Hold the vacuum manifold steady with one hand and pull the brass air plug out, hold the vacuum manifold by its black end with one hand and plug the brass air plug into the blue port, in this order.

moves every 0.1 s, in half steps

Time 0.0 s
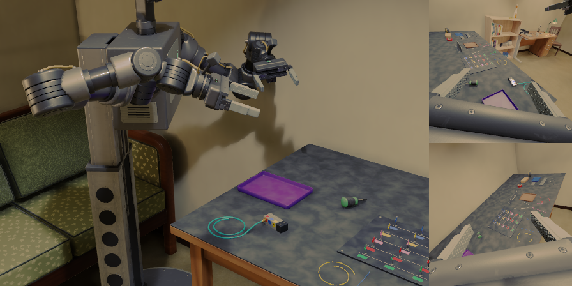C524 R524630599594535499497505400110e400613580 L550661723523527406403509479110e525690822

hold
R510510502501500502500 L498506491502500496500e500500500
R524528503505502506500 L495518475505500493500e502498499
R542550506508504512500 L493532458508500488500e505498493
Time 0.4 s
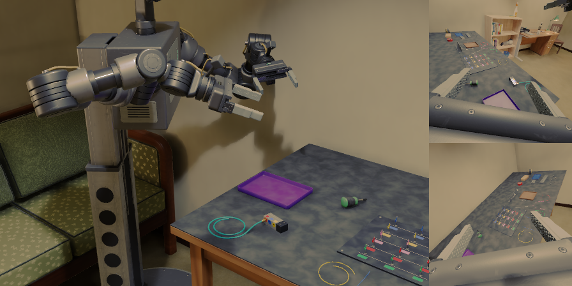C524 R527634600593538499496507400110e403613579 L549663720523528407403513479110e525690822

R556566507510504515500 L493544443510502484500e506502482
R567578511512504516500 L490554433513502481500
R570586514511506519500 L487558427515502477500
R568594515514508522500 L485562424518502474500
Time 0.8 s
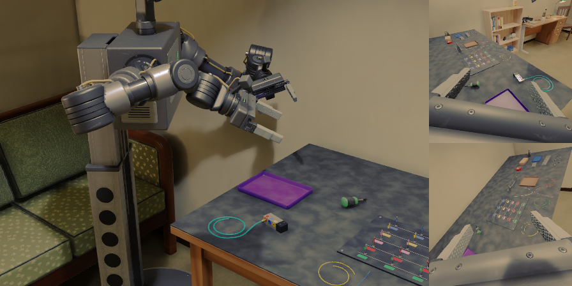C524 R540650602587549499491514401110e424620571 L547674706527533409406529483110e525693814

R567594514515510524500 L484562426518502474500
R564596516515512524500e652632499 L484560429519504473500
R562598520514512525500e632598513 L484560432519504473500
R558596524512512526500e613554521 L485558436519504473500
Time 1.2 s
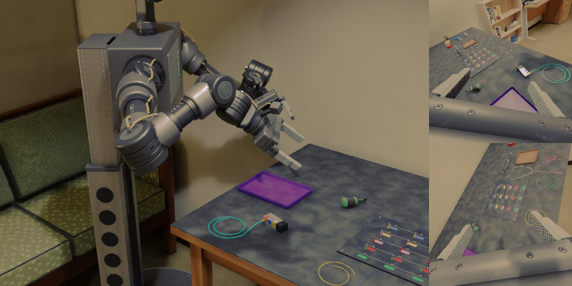C524 R554670606577563500481523404110e453644569 L544687691531539413413548490110e522701799

R553598525513514528500e596532523 L483558441520506475500
R546600526515516529500e587516525 L484554445520506475500
R540604529516518531489e580510526 L484554448520506475484
R530602529515518532500e577500529 L484554453520506475500
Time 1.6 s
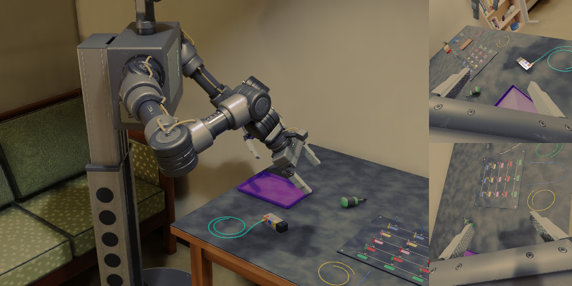C524 R563691611562578500465527410100e472649574 L541698680535545418423564502105e515707788

R522594531512518532482e573492530 L486548459522506476468e497500479
R510590533512520532500e570492532 L484546463523508475500e523482490
R500586534510522531490e566494533 L487544469523508475479e536470496
R490580535509522532500e560492533 L486542475522508476500e544458496
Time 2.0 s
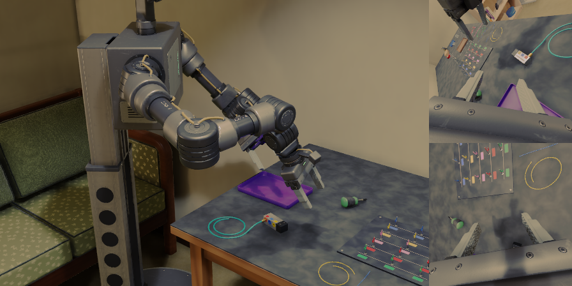C524 R565710618543590499447524419079e486648580 L538707672539552424436575517062e517705784

R480576535509522532489e558490534 L486540478523510478482e554444493
R469570537509522532500e551490532 L487538482523510478500e554440486
R459566538507522533490e547490533 L487534488523510478482e541444478
R452558539506520532500e543490532 L486532493523510480500e533452474
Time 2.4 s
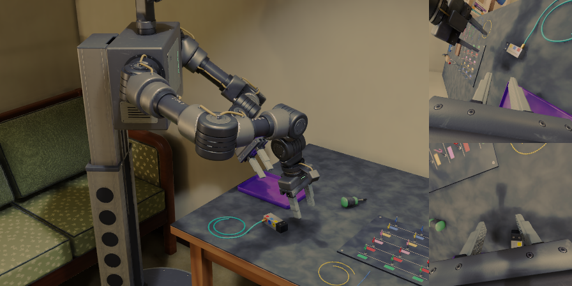C524 R558725625521598500430515430057e497646587 L535715669543557430450580534030e527694781

R449548536503520529489e536486527 L488526495520510483483e529454472
R448540531502518524500e531486524 L490522498518508484500e522462473
R453530528501514520500e524488519 L491518502515508487500e515468477
R459524522502510517500e519488516 L491514502513506491500e511476480
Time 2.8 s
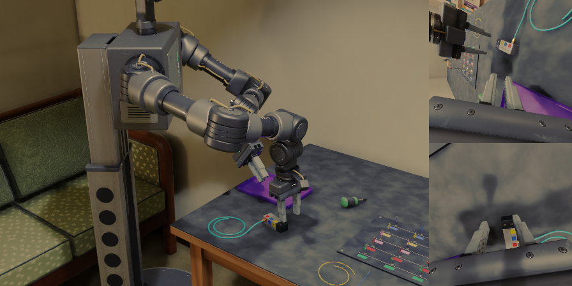C524 R548732632505600500421504439046e504643592 L533719669545560434461580546015e532685776

R465518517500508513500e516486513 L495510504510504494500e507482484
R478510511499506508500e511488509 L497506503506502495500e504488489
L498504501503502497500e502494496
hold
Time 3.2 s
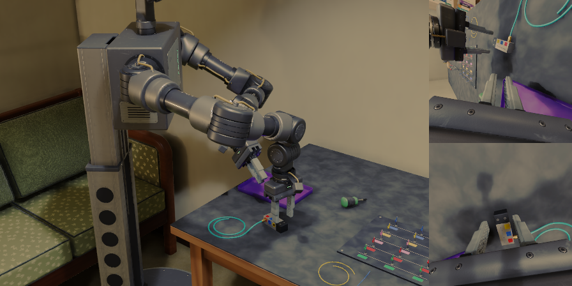C524 R544734633500600500419500441046e506641594 L532721669546561436464579550015e533682774

hold
R497508500
R497518500
R496528498
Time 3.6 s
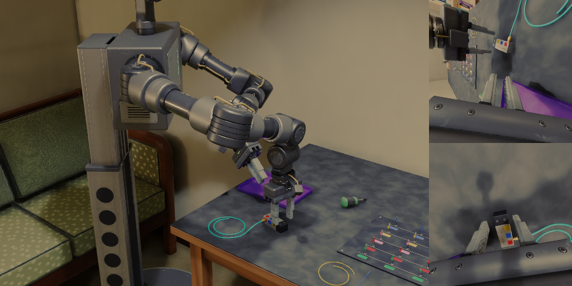C524 R544737633500600500419500441046e506642594 L532721669546561436464579550015e533682774

R499532498
R499530498
R500524500
R498518501
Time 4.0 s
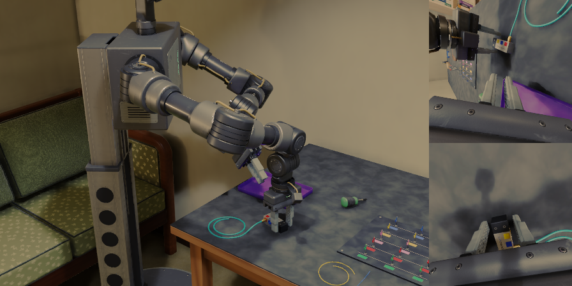C524 R544742633500600500419500441046e506646595 L532721669546561436464579550015e533682774

R500510500
R500504500
hold
R500500500500500500460
R500500500500500500460
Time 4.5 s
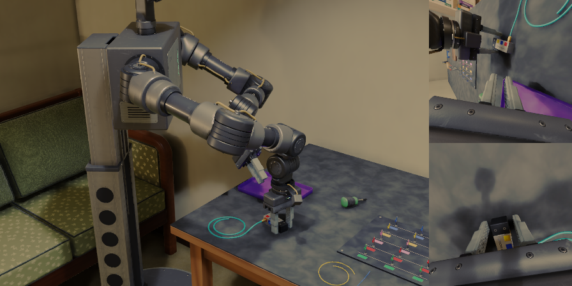C524 R544743633500600500419500441046e506647595 L532721669546561436464579550015e533682774

R501500502500500500460
hold
R498500501500500500469
hold
hold
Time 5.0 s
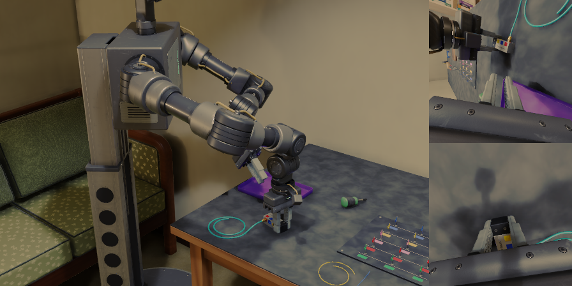C524 R544743633500600500419500441029e506647595 L532721669546561436464579550015e533682774

R500500500
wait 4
R500488500
R501476502
R505460509
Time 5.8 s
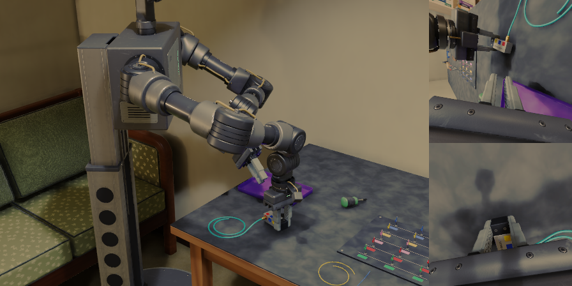C524 R544741633500600500419500441029e506646595 L532721669546561436464579550015e533682774

R510450521
R522456544
R531472563e546472547
R535486568e552474558
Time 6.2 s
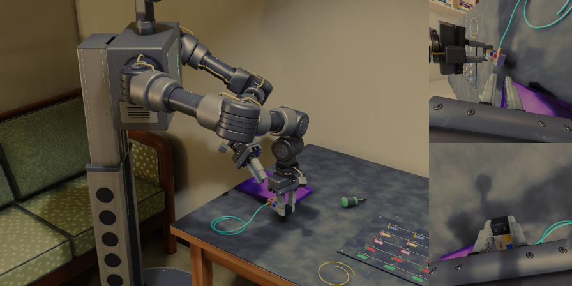C524 R549733643500600500419500441029e511641600 L532721669546561436464579550015e533683774

R531494558e540482550
R522500544e527496538
R516500531e516500525
R507500518e509502513
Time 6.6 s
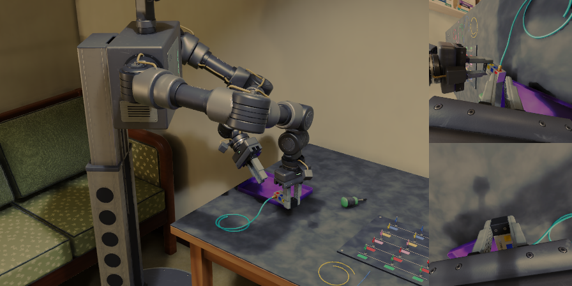C524 R553733651500600500419500441029e518639608 L532721669546561436464579550015e533682774

Re505502506
hold
hold
hold
L503506492e505488493
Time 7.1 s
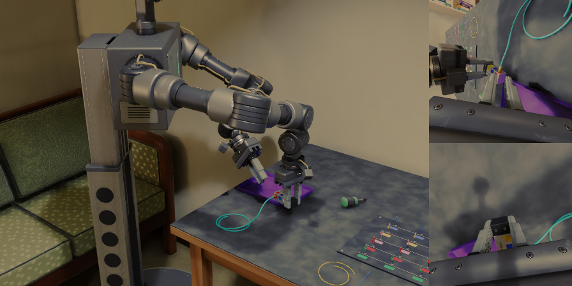C524 R553733651500600500419500441029e519639609 L532721669546561436464579550015e533683774

L510514484e510476487
L517522477e513464478
L519528473e515460474
L521528469498502501500e512460468
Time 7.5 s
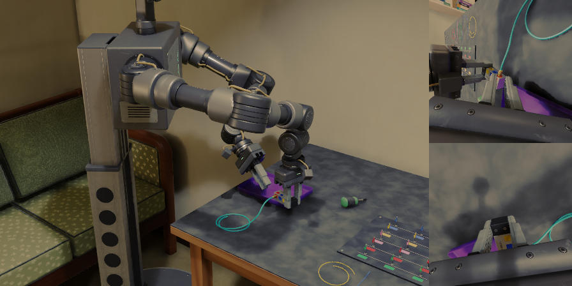C524 R554733651500600500419500441029e519639609 L535725664546561436464579550015e535676770

L521526472e508464467
L517522477e504472470
L514518483e500480476
L508512488500500500500e499486480
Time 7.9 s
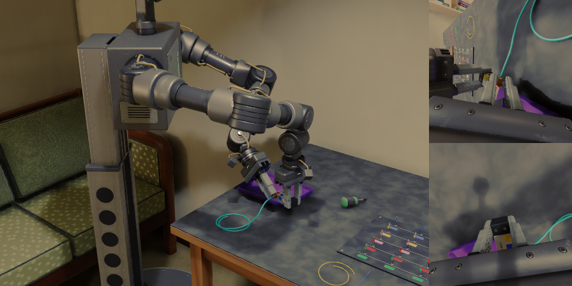C524 R554733651500600500419500441029e519639609 L539730659545561435464579550015e536670764

L505508493e500486484
L502502496
hold
hold
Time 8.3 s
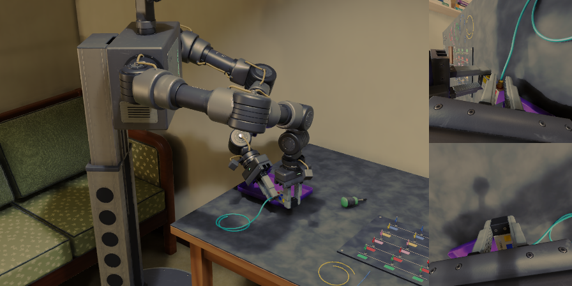C524 R553733651500600500419500441029e519639609 L540731658545561435464579550015e536669762

L498500501500500500485
hold
hold
hold
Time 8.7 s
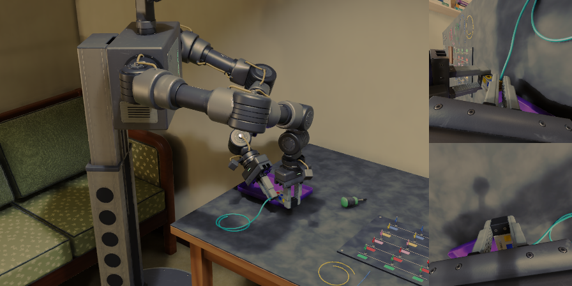C524 R553733651500600500419500441029e519639609 L540731658545561435464579550008e536669762

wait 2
R501498502502502499500 L496498498e500494494
R501498502502504499500 L493498495e501488489
R503498503502504499500 L488498492498502501500e501484486
R504498505503506497500 L482500489e500484484
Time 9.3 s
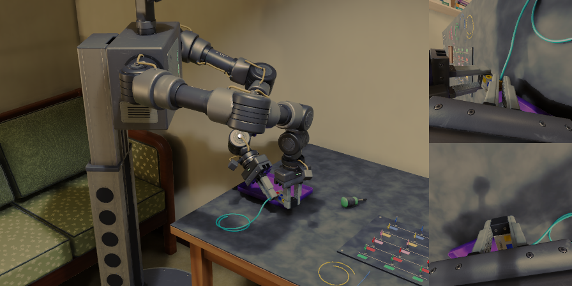C524 R553733651500600500419500442030e519639608 L539731658546561436464579550008e537667760

R504496505 L478498487
L476498484
R504496505502502499500 L477498485
R497500500498498501500 L489500493
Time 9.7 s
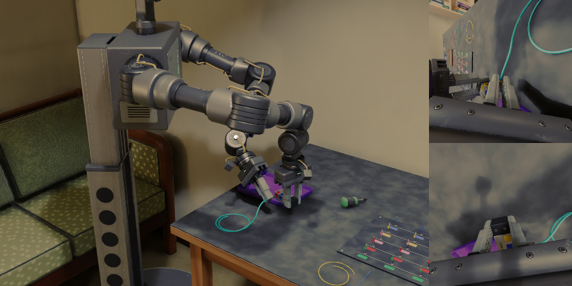C524 R554733651501600501417501444030e518639608 L536731655545561435464579550008e536666757

R499502498498496501500 L493500495500498500500
R500500500498496501500 L499500498502498499500
L500500500
hold
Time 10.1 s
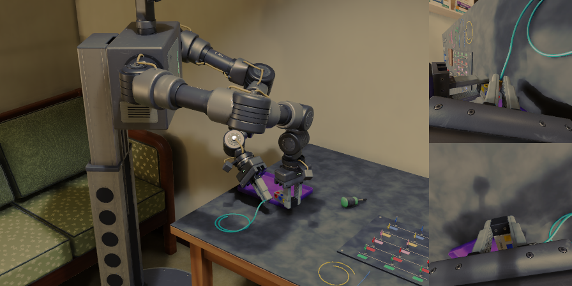C524 R554733651500600500419500442029e519639609 L535731655545562436464579550008e535667756

hold
L505500496
L511500491
R500500500 L515498487
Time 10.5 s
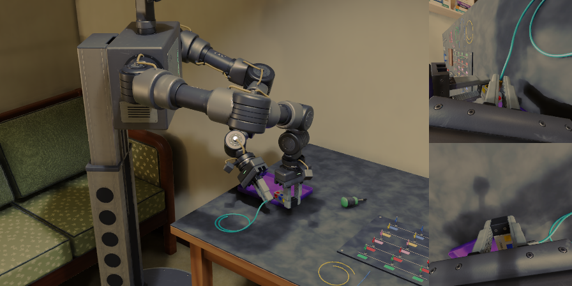C524 R554733651500600500419500442029e519639609 L536731653546562436464579550008e535666756

L516498488
L515498493
L514500498
L511500504
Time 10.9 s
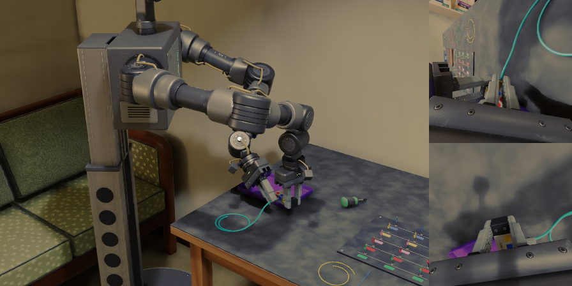C524 R554733651500600500419500442029e519639609 L539731652545562436464579550008e535666755

L510500505
L507500505
R497498500500498500500 L508500506
R496500498498498501500 L511500509
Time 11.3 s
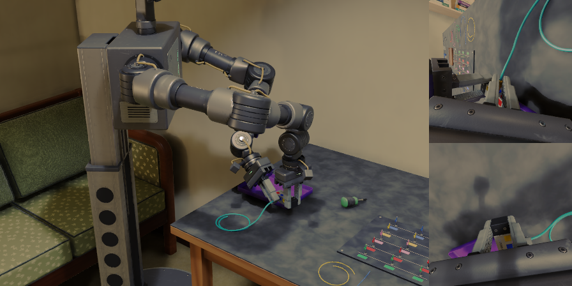C524 R554733651500600500419500441029e519639609 L541731653545562435464579550008e535665756

R495500497 L515498511500498500500
R493502495500496503500 L519500513500496497500
R491502492 L522500513
R488502489498494504500 L523500515
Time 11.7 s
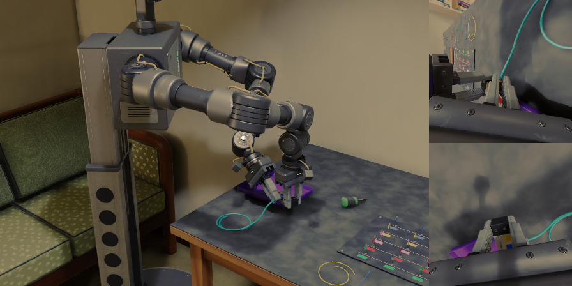C524 R554733651500600501419501441030e519639608 L542731654545561435464579549008e536665757

R485502489497494505500 L523500515502494496500
R487504490495494504500 L519500513
R488504492
R490502495497498503500 L511500507503496497500
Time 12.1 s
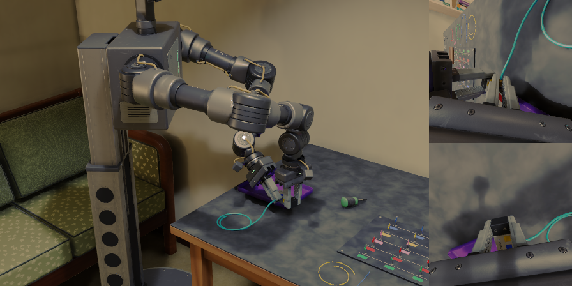C524 R554733651500600500419500441030e519639609 L543731654545561435464579549008e536664757

R496500498498500501500 L504500502502498499500
R498498501500500500500 L499498498500500500500
R501498504502502499500 L495498497
L495498497500502500500
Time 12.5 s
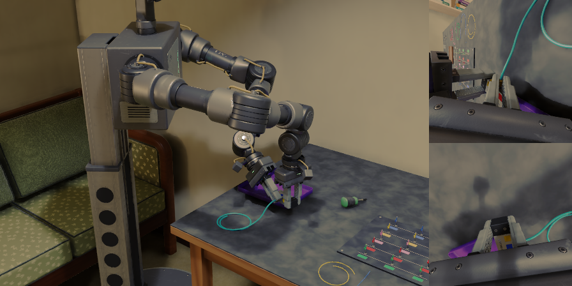C524 R553733651500600500419500442030e519639609 L543731654546561436464579550008e536664757

hold
R503498503
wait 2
R501498502 L497498497
R501498502500500500500 L500498500500500500510
L500498500500500500508
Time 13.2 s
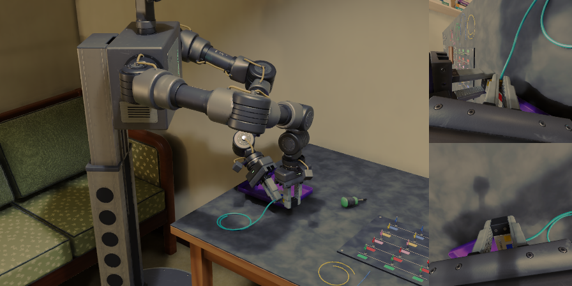C524 R554733651500600500419500441029e519639609 L543731654546562436464579550011e536664757

R498500501
hold
L498500501
R500498500 L495494507
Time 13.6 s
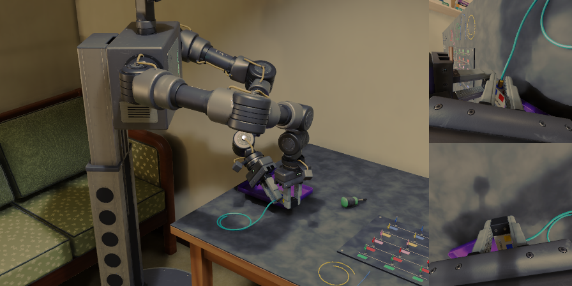C524 R553733651500600500419500442029e519639609 L542731654545562436464579550016e536664757

L489484515
L481472527
R499498498 L473464539
R490498485 L465454548e516492537
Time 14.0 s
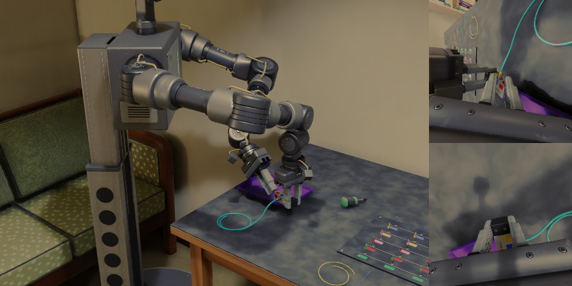C524 R553733651500600500419500442029e519639609 L538725661545562435464579550016e538662761

R481496466 L461448552500500500529e514498538
R469498442 L462448548
R463502429 L469454540
R463520432 L475464529
